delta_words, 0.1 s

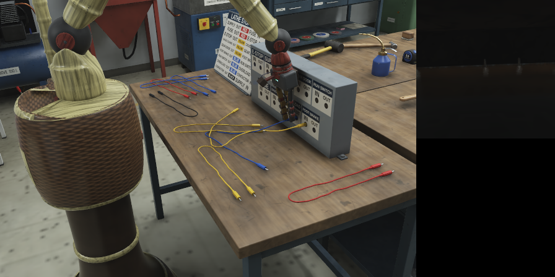R 248 634 1312, 18 98 7, 37 0 -93, 13. Base. Camera 716, -3 47 88, 100 7 0

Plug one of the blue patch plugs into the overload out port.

R right 0 tipaway 0 open 13 B500500500
